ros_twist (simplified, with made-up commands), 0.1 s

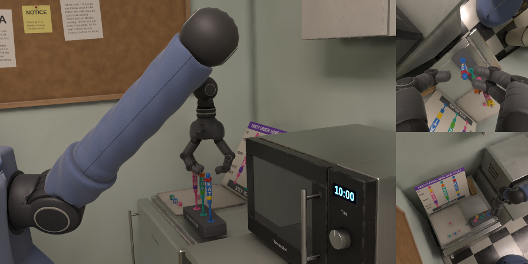R 377 -618 206, 1 0 -100, 36 93 0, 42, tips 0 -33 158, 15 32 160, -15 31 160. Base. Camera -1040 -617 597, 98 2 -18, 1 -100 -5

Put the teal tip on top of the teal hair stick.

twist: {linear: {x: -0.017, y: 0.004, z: -0.033}, angular: {x: 0.00, y: -0.01, z: -0.16}}
gripper: {position: 0.042}
thumb: {thumb_x: 0.000, thumb_y: 0.000, thumb_z: 0.000}
index: {index_x: 0.000, index_y: 0.000, index_z: 0.000}
middle: {middle_x: 0.000, middle_y: 0.000, middle_z: 0.000}
cmd_vel: {linear: {x: 0.000, y: 0.000}, angular: {z: 0.00}}
